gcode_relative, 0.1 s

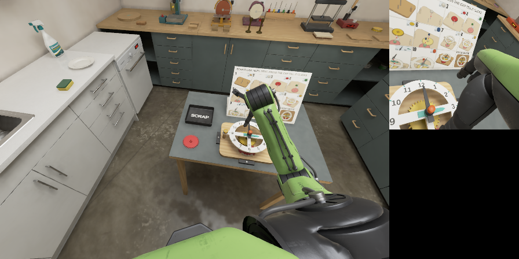R 484 -395 239, 7 -1 -100, 42 -91 4, 72, tips 15 -12 123, 16 106 124, 7 43 74, -10 40 66. Base. Camera 122 -20 733, 59 -17 -79, -27 -96 0

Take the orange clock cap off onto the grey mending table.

G91 G1 X0.5 Y0.1 Z-12.0 A0.0 B0.0 C0.0 S71.6
